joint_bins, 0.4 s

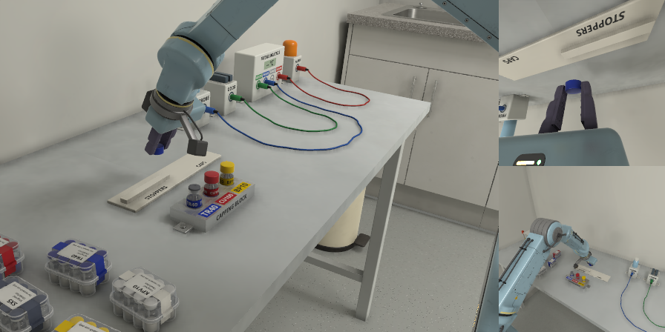R joints -6 53 0 83 -20 22 18, 739 49 71, 43 -4 -90, 10 100 0, 23. Torso joints 526. Camera 208 689 424, 43 -80 -42, -87 -49 6

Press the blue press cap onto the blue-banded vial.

78 101 88 188 142 98 178 1 128
